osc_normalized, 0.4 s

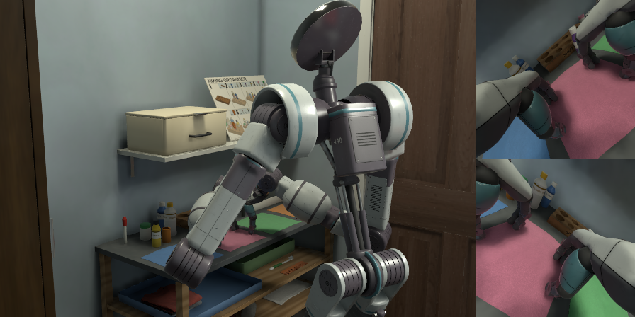R 556 38 21, 3 0 -100, 90 43 2, 60, tips 21 18 153, 30 98 155, 6 99 154. L 501 200 21, 0 1 -100, -99 -13 0, 60, tips 21 -18 153, 30 -98 155, 6 -99 154. Base. Camera -1296 1068 718, 86 -47 -19, -48 -88 0

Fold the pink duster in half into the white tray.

[0.001, -0.002, -0.002, -0.010, 0.029, -0.001, -0.02, -0.001, 0.002, 0.006, 0.000, 0.000, 0.000, 0.000, 0.000, 0.000, 0.004, 0.001, 0.006, -0.010, 0.037, 0.001, -0.02, 0.000, 0.000, 0.000, 0.000, 0.000, 0.000, 0.000, 0.000, 0.000, 0.000, 0.000, 0.000]
